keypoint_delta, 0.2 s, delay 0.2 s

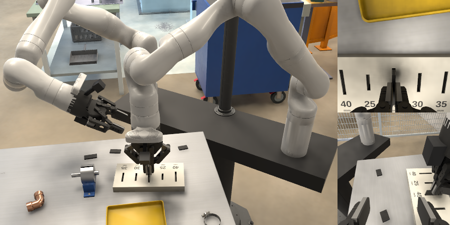R -157 582 865, 87 50 -3, -4 0 -100, 62. L -69 662 755, 0 100 0, -100 0 0, 3. Camera 721, -1 54 84, 100 2 0

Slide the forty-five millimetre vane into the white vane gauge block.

L501503500503501499494501499
